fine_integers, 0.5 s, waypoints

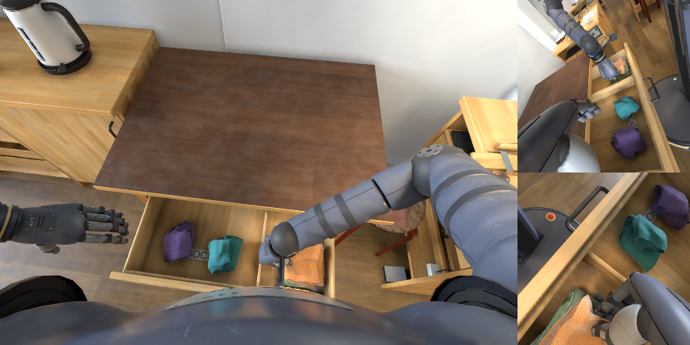R 227 -74 727, -7 -53 -85, 11 84 -53, 3, tips 14 33 125, 21 51 126, 1 50 126, -13 47 122, -28 49 109. L 230 350 963, 0 0 -100, -18 98 0, 96, tips 15 22 118, 21 -115 119, 4 -115 120, -12 -116 116, -28 -113 96. Base. Head 0 62. Camera 114 0 1497, 47 0 -88, 0 -100 0
22682,-7428,72662,-1905,-29741,8601,307,1390,3270,12545,2117,5148,12600,143,5008,12617,-1283,4678,12203,-2753,4872,10945,22979,35002,96257,2851,-31278,21,9600,1539,2152,11772,2114,-11469,11894,383,-11516,11985,-1246,-11591,11627,-2814,-11284,9601,0,0,0,4,10821

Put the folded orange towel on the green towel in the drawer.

22688,-7421,72610,-1913,-30030,7717,0,1841,6674,11095,1953,3529,11847,398,4312,12137,-1283,5078,12254,-2802,5170,10995,23002,34998,96228,2815,-31269,-7,9600,1543,2173,11761,2108,-11417,11923,390,-11569,11960,-1262,-11582,11598,-2821,-11235,9631,-37,0,-1,3,10817
